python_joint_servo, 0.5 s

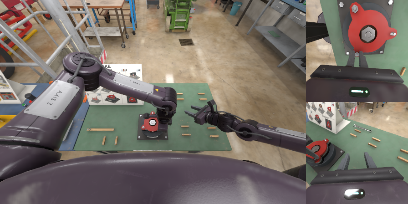R joints 76 87 -126 123 7 -6 -117, 433 -227 137, 64 50 -59, 61 -79 0, 46. L joints 87 0 -114 97 -67 -6 89, 343 -56 88, 0 0 -100, 99 -13 0, 12. Torso joints 890. Base. Head 0 57. Camera 125 -3 707, 54 0 -84, 0 -100 0
right.servo_j([1.328, 1.513, -2.200, 2.152, 0.129, -0.108, -2.047])
right.gripper.move(0.046)
left.servo_j([1.521, -0.003, -1.987, 1.695, -1.164, -0.101, 1.558])
left.gripper.move(0.012)
torso.move(0.890)
base.move(0.000, 0.000, 0.000)
head.move(-0.001, 0.999)

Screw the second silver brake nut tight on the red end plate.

right.servo_j([1.339, 1.513, -2.212, 2.153, 0.130, -0.109, -2.047])
left.servo_j([1.674, -0.089, -2.142, 1.726, -0.986, 0.014, 0.603])
left.gripper.move(0.000)
